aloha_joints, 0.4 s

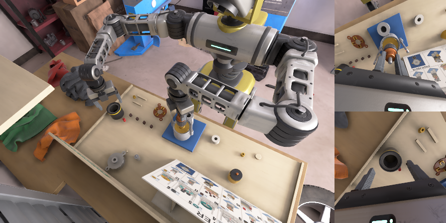R joints 83 73 -87 99 87 -87 -30, 424 -391 950, 0 0 -100, -83 56 0, 90. L joints 97 11 -87 104 -82 92 -118, 345 -32 1028, 0 0 -100, 53 85 0, 25. Torso joints 431. Base. Camera 628 167 1586, -40 -38 -83, -55 83 -11
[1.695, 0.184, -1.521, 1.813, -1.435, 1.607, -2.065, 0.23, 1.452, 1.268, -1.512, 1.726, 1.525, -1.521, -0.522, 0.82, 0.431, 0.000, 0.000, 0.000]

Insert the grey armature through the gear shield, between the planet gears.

[1.664, 0.185, -1.551, 1.822, -1.473, 1.580, -2.061, 0.12, 1.451, 1.269, -1.512, 1.727, 1.525, -1.521, -0.521, 0.82, 0.432, 0.000, 0.000, 0.000]
